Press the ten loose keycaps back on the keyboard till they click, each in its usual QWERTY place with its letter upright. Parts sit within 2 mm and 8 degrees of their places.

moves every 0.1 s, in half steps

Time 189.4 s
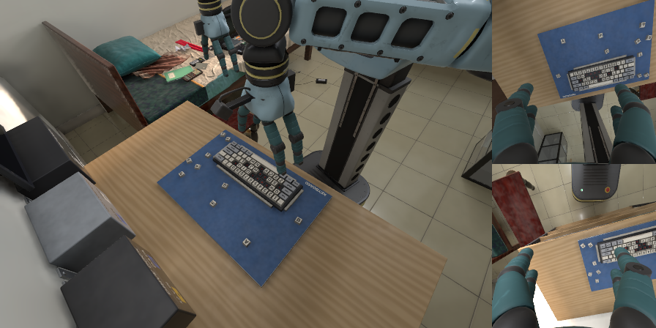C552 R470586420500600500553500415112t519434631i519566631m481566631r481434631e478539496 L501578325500600500447500585112t519566631i519434631m481434631r481566631e576535316

R502498501 L502498501
B502504504
B508514514
B515528529
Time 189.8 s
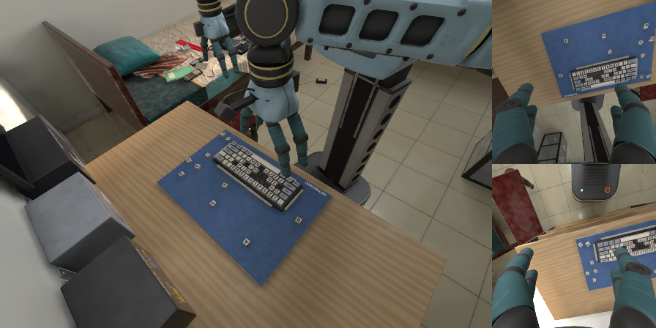C552 R470586415500600499555499417112t519434631i519566631m481566631r481434631e477539492 L503577321500600499445501583112t519566631i519434631m481434631r481566631e578535314

R505500488 B522541541
L507506483 B526550550
B527553554
B526552553
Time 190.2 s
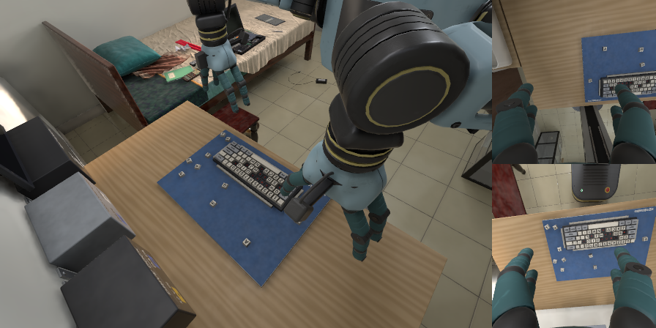C552 R477587373500600501567500425112t519434631i519566631m481566631r481434631e472539455 L524579284500600501433500574112t519566631i519434631m481434631r481566631e597535293

B523546546
B519536536
B512522523
hold
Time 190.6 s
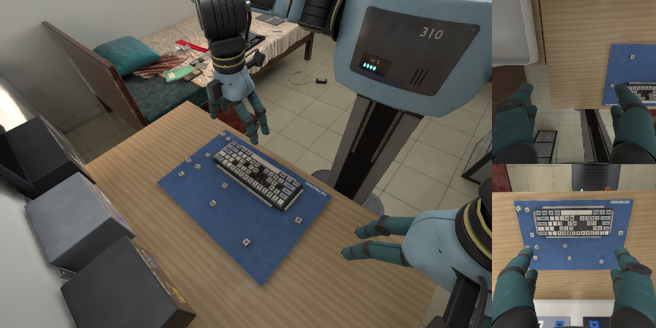C552 R485586348500600501573501432112t519434631i519566631m481566631r481434631e473539426 L540578264500600501427499568112t519566631i519434631m481434631r481566631e614535277

hold
hold
hold
hold
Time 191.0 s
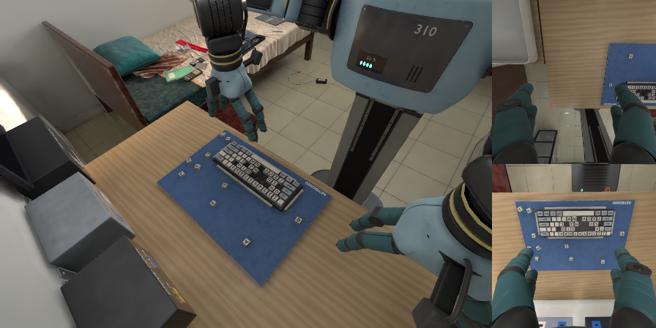C552 R484586351500600500573500432112t519434631i519566631m481566631r481434631e473539426 L539578267500600500427500568112t519566631i519434631m481434631r481566631e614535277

hold
hold
hold
hold
